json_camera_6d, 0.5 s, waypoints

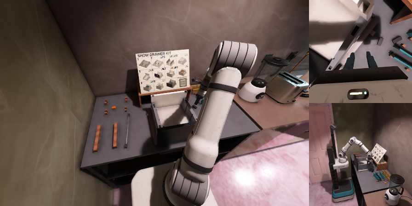R 312 -9 826, -14 72 68, 58 -50 64, 36. Base. Camera 739, 0 -70 -71
{"arm": {"position": [0.312, -0.009, 0.826], "rotation": [-0.803, -0.482, 0.350, 0.581, -0.499, 0.643], "gripper": 0.036}, "base": [0.000, 0.000, 0.000]}

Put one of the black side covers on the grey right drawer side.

{"arm": {"position": [0.351, 0.002, 0.951], "rotation": [-0.579, -0.586, 0.567, 0.815, -0.410, 0.410], "gripper": 0.036}, "base": [0.000, 0.000, 0.000]}
